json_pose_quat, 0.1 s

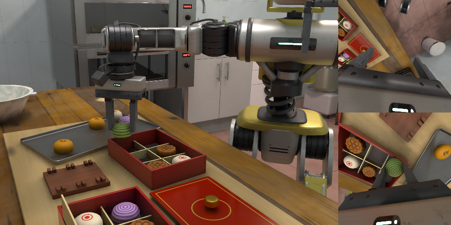R 384 -386 105, 0 0 -100, 9 -100 0, 44. L 398 68 312, 0 0 -100, 0 100 0, 110. Base. Camera 1115 -53 386, -92 -27 -30, -28 96 1
{"right": {"position": [0.384, -0.386, 0.105], "rotation": [0.002, 0.999, 0.047, -0.001], "gripper": 0.044}, "left": {"position": [0.398, 0.068, 0.312], "rotation": [0.000, 0.000, 1.000, 0.000], "gripper": 0.110}, "base": [0.000, 0.000, 0.000]}

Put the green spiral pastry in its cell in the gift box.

{"right": {"position": [0.400, -0.342, 0.101], "rotation": [0.000, 0.999, 0.047, 0.000], "gripper": 0.042}}
